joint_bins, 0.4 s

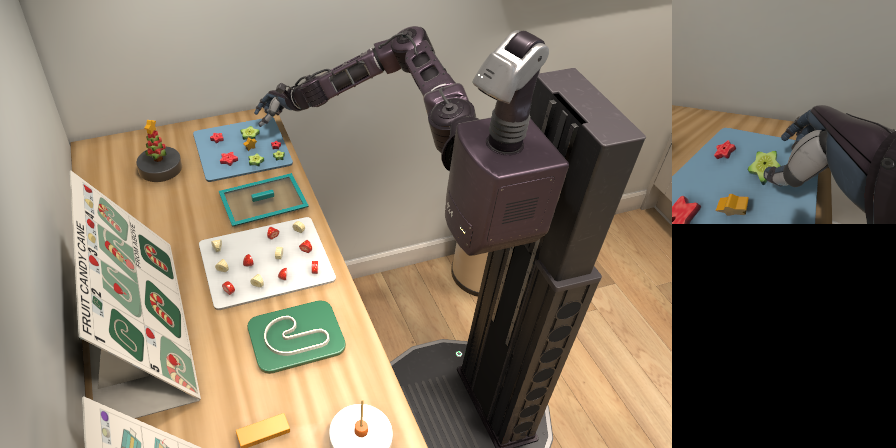R joints 72 100 -99 92 25 -33 146, 400 -637 921, 71 0 -71, 0 -100 0, 27, tips 13 12 104, 13 67 106, 5 36 62, -8 34 56, -18 33 50. Torso joints 642. Base. Camera 619 842 1968, -20 -69 -70, -96 28 0

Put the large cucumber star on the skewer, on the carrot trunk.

125 104 119 105 115 132 149 86 128 129 128 128 128 128 128 128 128 128 128 128 128 128 128 128 128 128 128
